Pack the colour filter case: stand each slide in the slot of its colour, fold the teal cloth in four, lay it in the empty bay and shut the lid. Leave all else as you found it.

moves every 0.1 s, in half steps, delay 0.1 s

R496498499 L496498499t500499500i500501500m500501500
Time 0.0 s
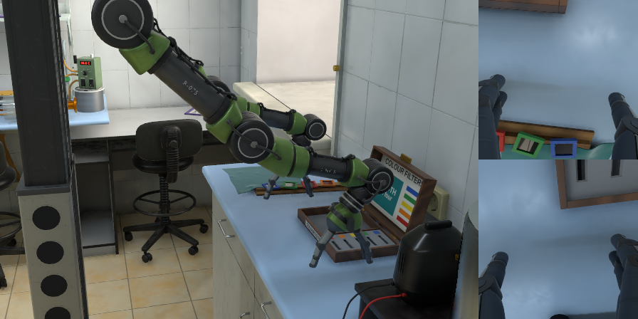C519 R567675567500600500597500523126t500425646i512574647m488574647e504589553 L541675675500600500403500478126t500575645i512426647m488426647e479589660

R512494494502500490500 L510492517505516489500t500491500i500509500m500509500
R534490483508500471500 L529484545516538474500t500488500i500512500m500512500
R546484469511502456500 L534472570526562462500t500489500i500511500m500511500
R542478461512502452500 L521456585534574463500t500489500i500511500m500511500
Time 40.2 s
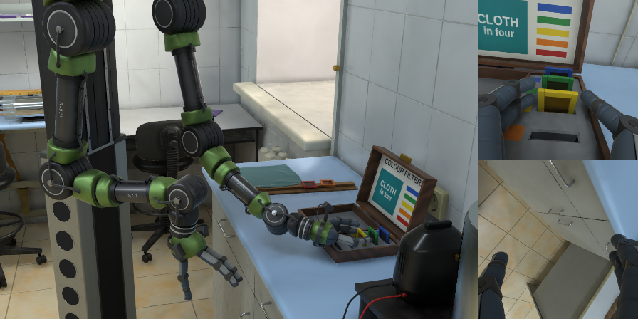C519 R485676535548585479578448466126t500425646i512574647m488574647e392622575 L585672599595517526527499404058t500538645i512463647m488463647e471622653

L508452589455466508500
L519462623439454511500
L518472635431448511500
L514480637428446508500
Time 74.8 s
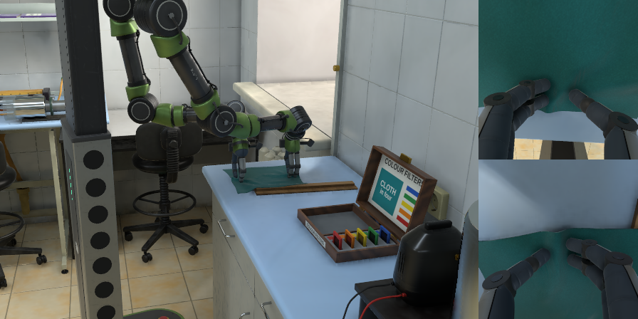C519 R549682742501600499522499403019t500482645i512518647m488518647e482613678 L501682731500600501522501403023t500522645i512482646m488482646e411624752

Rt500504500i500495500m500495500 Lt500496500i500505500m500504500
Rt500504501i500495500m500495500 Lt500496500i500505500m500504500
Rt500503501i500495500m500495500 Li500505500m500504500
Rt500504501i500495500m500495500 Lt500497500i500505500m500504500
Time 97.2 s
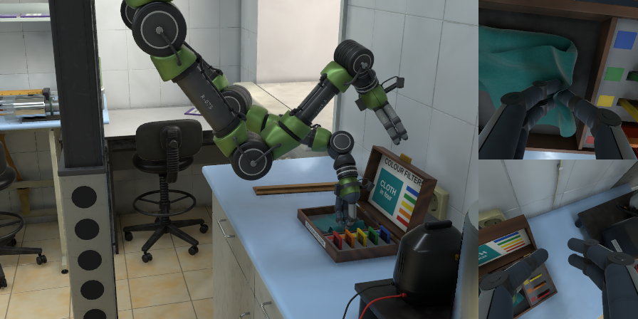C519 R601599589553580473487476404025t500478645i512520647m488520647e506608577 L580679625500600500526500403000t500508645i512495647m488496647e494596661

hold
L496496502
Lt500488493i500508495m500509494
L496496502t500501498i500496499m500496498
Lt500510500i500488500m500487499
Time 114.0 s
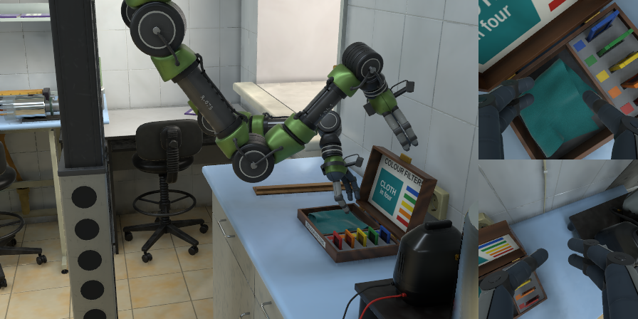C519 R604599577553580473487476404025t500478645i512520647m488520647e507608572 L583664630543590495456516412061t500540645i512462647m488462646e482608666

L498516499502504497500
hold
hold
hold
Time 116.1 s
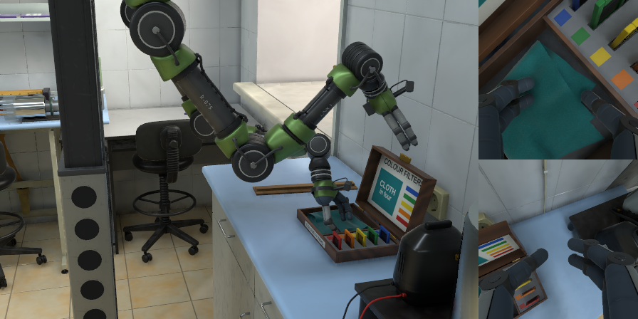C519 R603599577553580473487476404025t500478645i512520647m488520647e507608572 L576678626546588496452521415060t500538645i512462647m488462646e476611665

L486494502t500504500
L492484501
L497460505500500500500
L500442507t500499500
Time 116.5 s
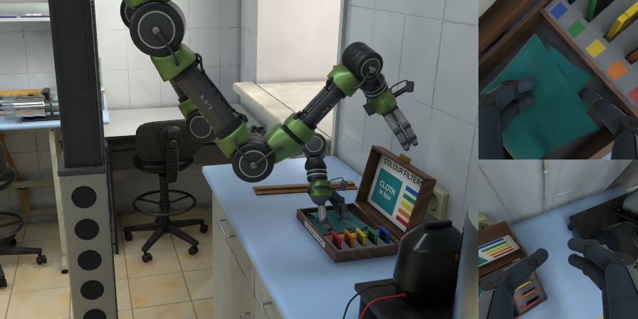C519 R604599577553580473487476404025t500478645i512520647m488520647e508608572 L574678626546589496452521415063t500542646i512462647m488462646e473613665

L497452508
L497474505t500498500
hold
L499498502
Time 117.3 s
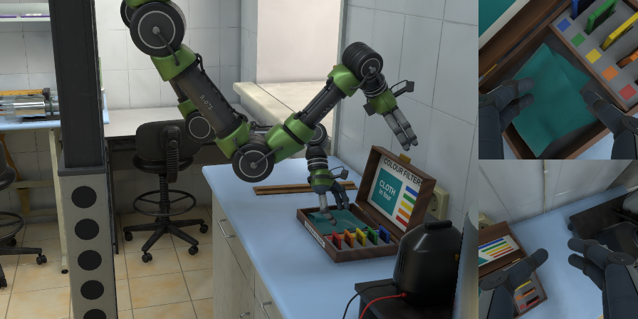C519 R604599577553580473487476404025t500478645i512520647m488520647e507608572 L574670627546589496452521415062t500540646i512462647m488462646e472613666

L503500507497476518500t500490498i500508499m500508499
L508502510496468524500t500495500i500505500m500505500
L509504511494466525500t500496500
L511506512493466524500t500487498i500510499m500510499
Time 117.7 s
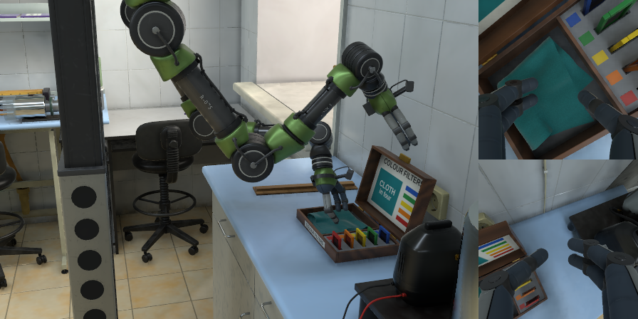C519 R604599577553580473487476404025t500478645i512520647m488520647e507608572 L575671628537593500463515408050t500534645i512467646m488467646e476611665

L510510514494466525500t500495500i500505500m500504500
L510512517494466525500i500504500m500504500
L510512517494464525500t500496500i500504500m500504500
L511514515494464525500t500498501i500503501m500502501
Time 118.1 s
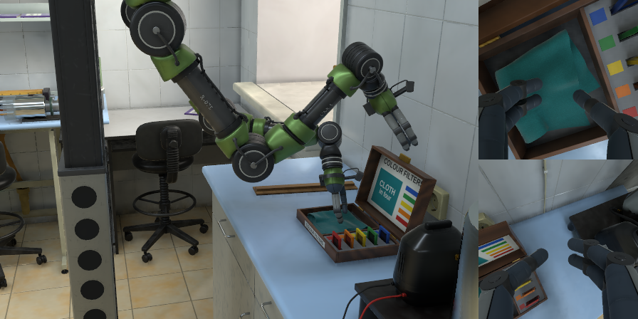C519 R604599577553580473487476404025t500478645i512520647m488520647e507608572 L577673631521598503481507402039t500528645i512472646m488472646e483607665

L510516514494466525500t500495499i500504499m500503499
L508518513496466524500t500486495i500512497m500511497
L506518512494468523500t500499500i500502500m500501500
L504516508497478515500t500490497i500509498m500508498
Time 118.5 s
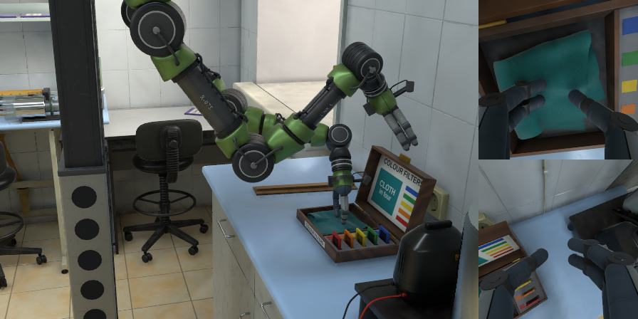C519 R604599577553580473487476404025t500478645i512520647m488520647e507608572 L579676633505600503502503400022t500518643i512480645m488479645e491600665

L499514504497488508500t500506503i500497502m500498502
L496512502t500497500i500504500m500503500
L494508501500500500500t500506503i500496502m500497502
L496502499501504498500
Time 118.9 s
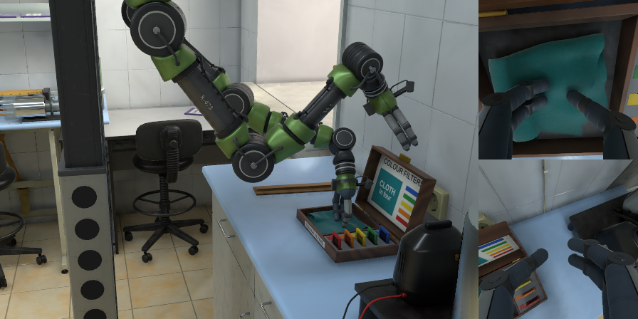C519 R604599577553580473487476404025t500478645i512520647m488520647e507608572 L579679634499600501510501400021t500519644i512482646m488480646e496595665

L494500498501506498500m500498501
L491498499500510500500i500498500
L487498498500512500500t500501500
L486498500498516499500
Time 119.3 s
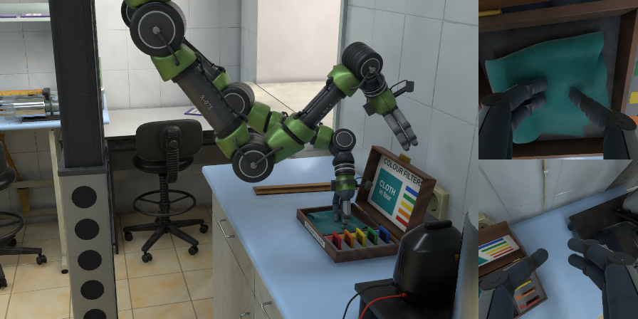C519 R604599577553580473487476404025t500478645i512520647m488520647e507608572 L579680633500600502506502400027t500522646i512478647m488478647e497595665

L484498499498516499500
hold
hold
hold
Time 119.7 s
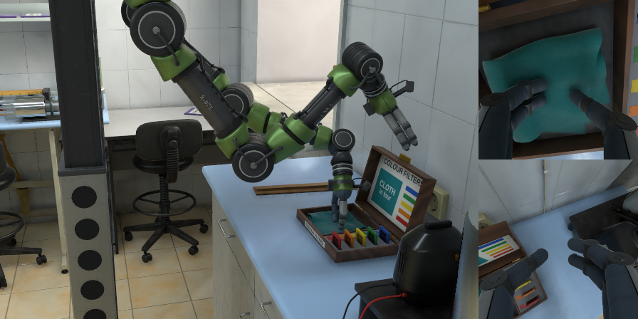C519 R604599577553580473487476404025t500478645i512520647m488520647e507608572 L577680633500600501498501400028t500523646i512478647m488478647e496595665

hold
L492498501500502500500
L489498502
L483498503500504500500
L483498503500504500500
L482498502500506500500
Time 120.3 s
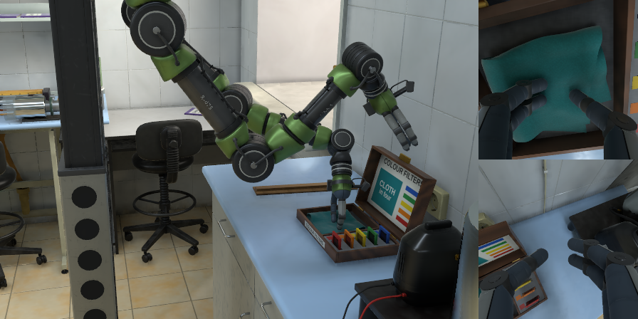C519 R604599577553580473487476404025t500478645i512520647m488520647e507608572 L576680633500600501496501400028t500523646i512478647m488478647e495597665

L483496503
L483498503500504500500
L486498502500504500500
L489498502
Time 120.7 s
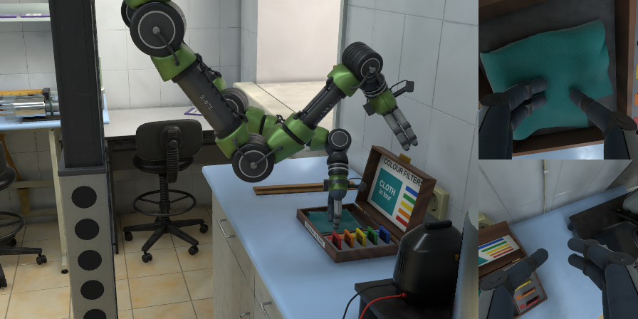C519 R604599577553580473487476404025t500478645i512520647m488520647e507608572 L573680633500600501493501400028t500523646i512478647m488478647e492599665

hold
hold
hold
L500498500500498500500
L504498498500496500500
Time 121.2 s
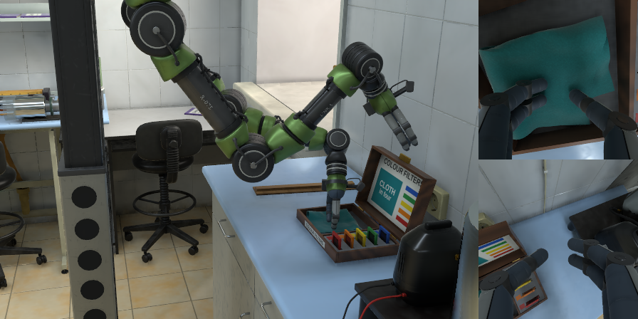C519 R604599577553580473487476404025t500478645i512520647m488520647e507608572 L572680633500600501492501400028t500523646i512478647m488478647e491600665

L508498496500492500500
L511496495500492500500
L511496495500492500500
L511496495500492500500
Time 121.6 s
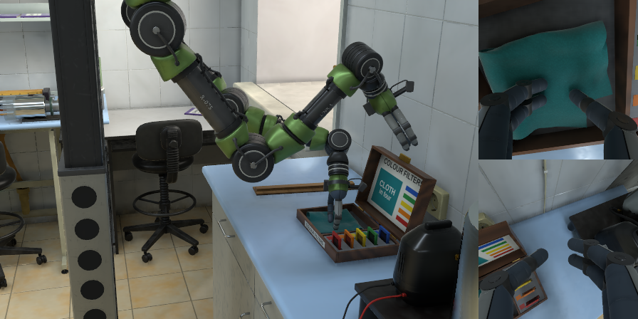C519 R604599577553580473487476404025t500478645i512520647m488520647e507608572 L574680632500600502496502400028t500523646i512478647m488478647e493599665

L508498496500492500500
L507496497
hold
hold
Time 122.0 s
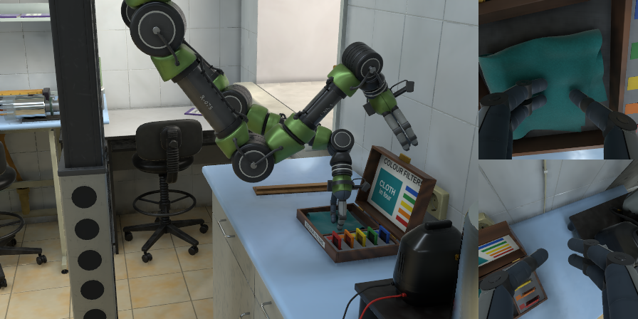C519 R604599577553580473487476404025t500478645i512520647m488520647e507608572 L576680631499600502500502400028t500523646i512478647m488478647e495596664

hold
L496488502
L496478502t500503500i500497500m500497500
L496462502
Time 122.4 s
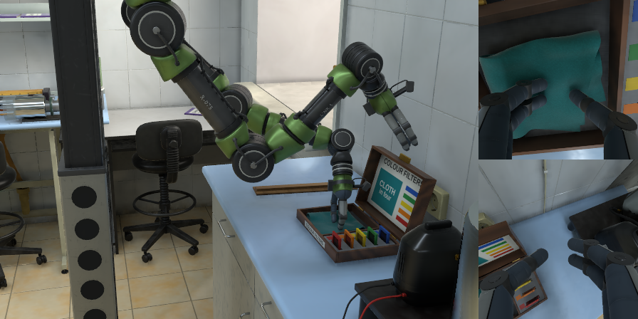C519 R604599577553580473487476404025t500478645i512520647m488520647e507608572 L576679631499600502500502400028t500523646i512478647m488478647e495596664

L499446502500500497500t500504500i500496500m500496500
L516418501501500491500t500511500i500489500m500489500
L534394500504500483500t500514500i500486500m500486500
L553378498507500476500t500512500i500488500m500488500
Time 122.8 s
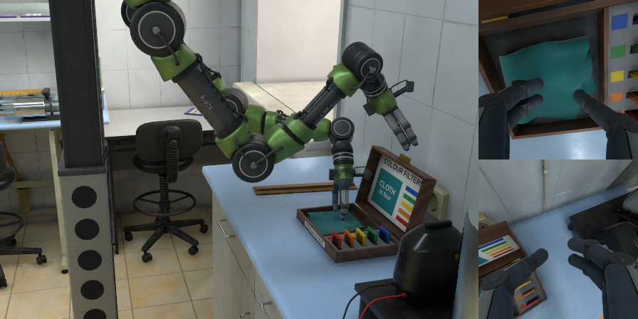C519 R604599577553580473487476404025t500478645i512520647m488520647e507608572 L578668631503600502500502400043t500531646i512471647m488471647e492599665

L561376496509500470500
L566378497509500467500
L570380498508500464500
L572382499508498461500
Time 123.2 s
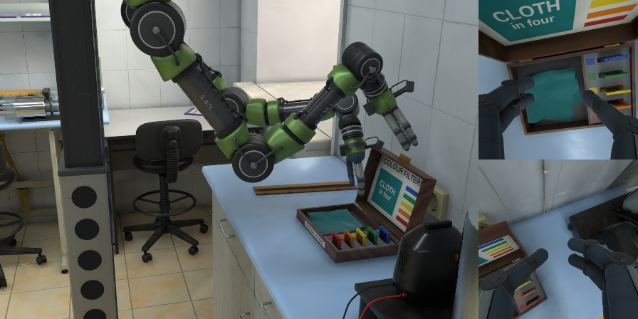C519 R604599577553580473487476404025t500478645i512520647m488520647e507608572 L590647631521598507501507400061t500540646i512462647m488462647e493598663

L573384500507496459500
L575386501505492457500
L577394502505492457500
L570418505504492463500
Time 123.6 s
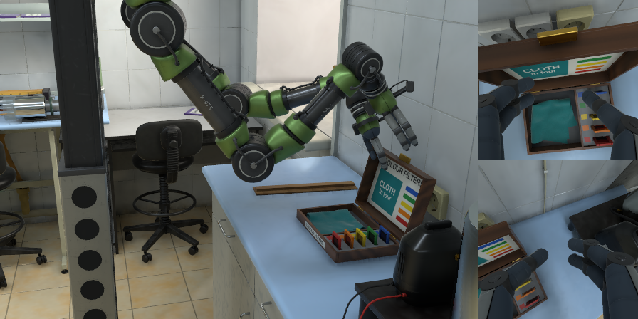C519 R604599577553580473487476404025t500478645i512520647m488520647e507608572 L604626631544589512506510401061t500540646i512462647m488462647e496595661

L560448505502494472500
L540478506501496484500
L524498507
L508506506
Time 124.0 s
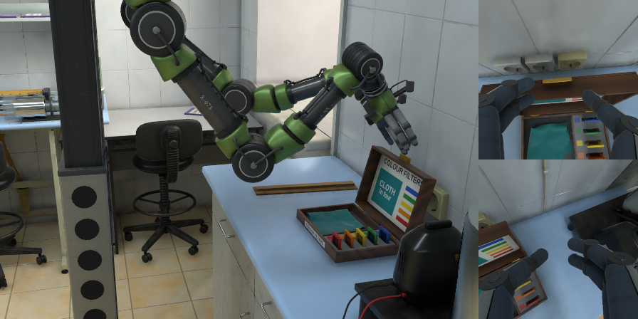C519 R604599577553580473487476404025t500478645i512520647m488520647e507608572 L615618631556582515511511401061t500540646i512462647m488462647e499591660

hold
hold
hold
L511518505
L523536509501498498500t500499500i500501500m500501500
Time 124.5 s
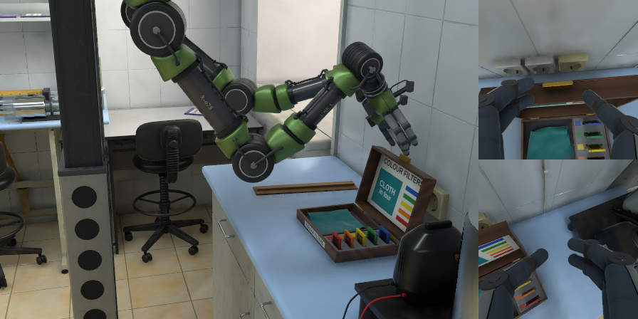C519 R604599577553580473487476404025t500478645i512520647m488520647e507608572 L616618632556581515511511401061t500540646i512462647m488462647e500591660

L528542512
L521534512t500496500i500503500m500503500
L511520508
L504512505i500503500m500503500
